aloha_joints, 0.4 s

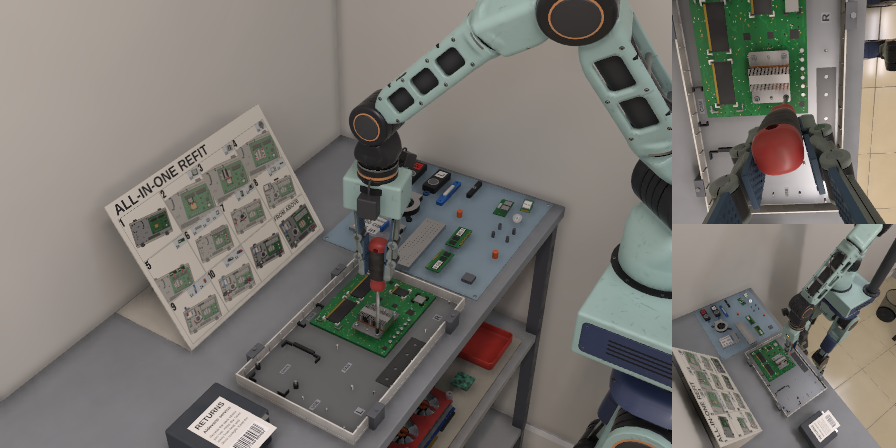R joints -50 29 -35 114 23 43 79, 440 159 185, 1 0 -100, -98 -21 -1, 30. Torso joints 443. Base. Camera -136 1072 1077, 47 -65 -60, -83 -56 -3
[-0.870, 0.504, -0.602, 1.996, 0.405, 0.748, 1.383, 0.22, 0.443, 0.000, 0.000, 0.000]

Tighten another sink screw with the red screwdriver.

[-1.043, 0.588, -0.819, 1.989, 0.567, 0.801, 2.188, 0.15, 0.443, 0.000, 0.000, 0.000]
